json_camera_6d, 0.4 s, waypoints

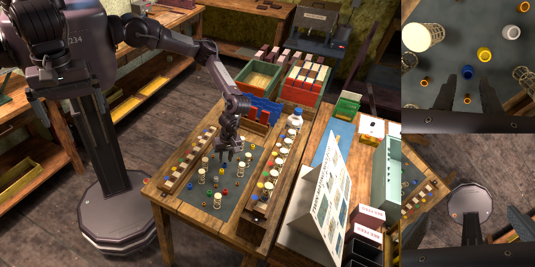R -292 -45 588, -2 74 68, -90 28 -33, 110. L 105 111 1093, -2 74 67, -98 12 -16, 32. Base. Camera 864, 2 -74 -68
{"right": {"position": [-0.292, -0.045, 0.588], "rotation": [0.431, 0.616, -0.659, -0.902, 0.278, -0.330], "gripper": 0.110}, "left": {"position": [0.105, 0.111, 1.093], "rotation": [0.197, 0.664, -0.721, -0.980, 0.120, -0.157], "gripper": 0.032}, "base": [0.000, 0.000, 0.000]}

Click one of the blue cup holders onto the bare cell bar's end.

{"right": {"position": [-0.292, -0.045, 0.588], "rotation": [0.431, 0.616, -0.660, -0.902, 0.279, -0.329], "gripper": 0.110}, "left": {"position": [0.105, 0.127, 1.107], "rotation": [0.197, 0.664, -0.721, -0.980, 0.120, -0.157], "gripper": 0.032}, "base": [0.000, 0.000, 0.000]}
